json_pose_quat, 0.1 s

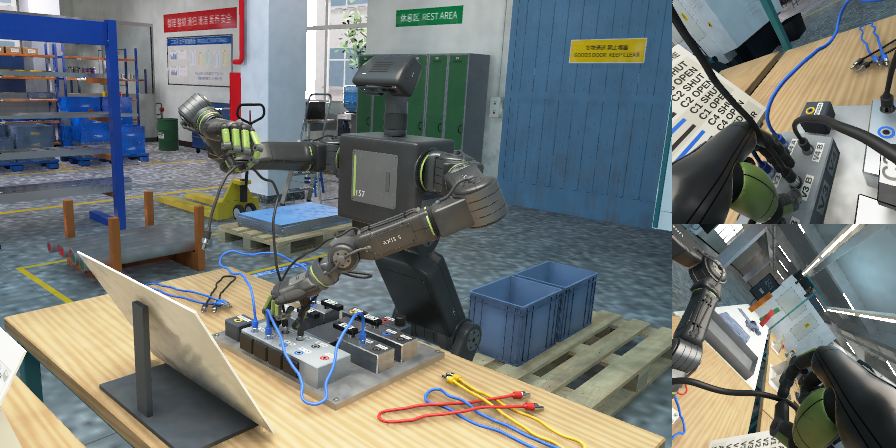R 577 77 430, 18 55 -82, -12 84 53, 0, tips 18 35 107, 22 52 109, 6 45 63, -10 43 56, -22 42 51. L 494 113 86, -3 -20 -98, -70 71 -12, 25, tips 16 -26 124, 23 -64 125, 7 -68 125, -10 -40 67, -21 -39 60. Base. Camera 1316 1103 612, -68 -70 -23, -72 69 3
{"right": {"position": [0.577, 0.077, 0.430], "rotation": [0.105, -0.031, 0.953, 0.284], "gripper": 0.000, "thumb": [0.018, 0.035, 0.107], "index": [0.022, 0.052, 0.109], "middle": [0.006, 0.045, 0.063], "ring": [-0.010, 0.043, 0.056], "little": [-0.022, 0.042, 0.051]}, "left": {"position": [0.494, 0.113, 0.086], "rotation": [0.052, 0.373, -0.922, 0.086], "gripper": 0.025, "thumb": [0.016, -0.026, 0.124], "index": [0.023, -0.064, 0.125], "middle": [0.007, -0.068, 0.125], "ring": [-0.010, -0.040, 0.067], "little": [-0.021, -0.039, 0.060]}, "base": [0.000, 0.000, 0.000]}

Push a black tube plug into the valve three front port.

{"right": {"thumb": [0.018, 0.043, 0.103], "index": [0.021, 0.044, 0.104], "ring": [-0.010, 0.042, 0.056], "little": [-0.021, 0.041, 0.051]}, "left": {"position": [0.494, 0.115, 0.090], "thumb": [0.015, -0.026, 0.124], "middle": [0.007, -0.066, 0.125], "ring": [-0.010, -0.041, 0.069]}}
